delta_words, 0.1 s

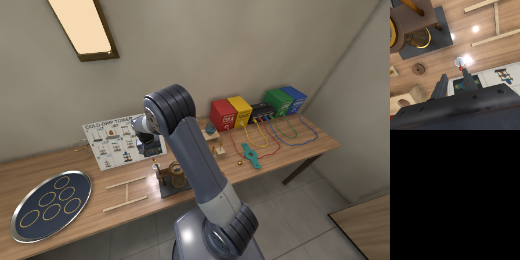R -232 639 433, 1 100 -1, -95 1 -32, 37. Base. Camera 803, 0 72 69, 100 0 0

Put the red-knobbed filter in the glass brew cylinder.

R left 17 down 31 away 11 tipaway 0 B500500500
